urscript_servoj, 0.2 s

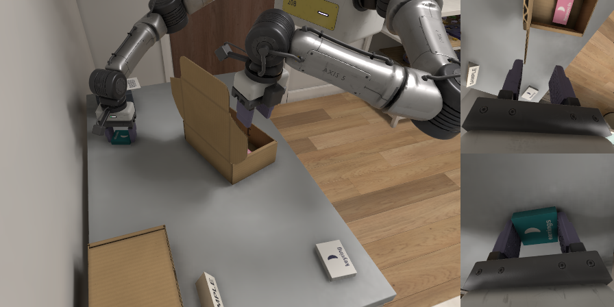R joints 70 15 -88 47 78 -75 -20, 666 -149 15, 0 0 -100, 80 -59 0, 56. L joints 69 51 -61 109 88 -98 -35, 496 243 241, -1 -18 -98, -100 0 1, 42. Torso joints 403. Base. Camera 884 670 633, -46 -60 -66, -80 60 1
servoj([1.2303, 0.2552, -1.5391, 0.8249, 1.3642, -1.3072, -0.3432]) # right
rq_move(104) # right
servoj([1.2094, 0.8861, -1.0587, 1.9007, 1.5398, -1.7183, -0.6141]) # left
rq_move(140) # left
set_torso([0.403])
set_base([0.000, 0.000, 0.0000])

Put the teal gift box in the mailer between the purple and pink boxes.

servoj([1.2312, 0.2537, -1.5403, 0.8253, 1.3643, -1.3129, -0.3406]) # right
rq_move(108) # right
servoj([1.2121, 0.8542, -1.0658, 1.8346, 1.5150, -1.7115, -0.6539]) # left
rq_move(148) # left
set_base([0.000, 0.000, 0.0002])
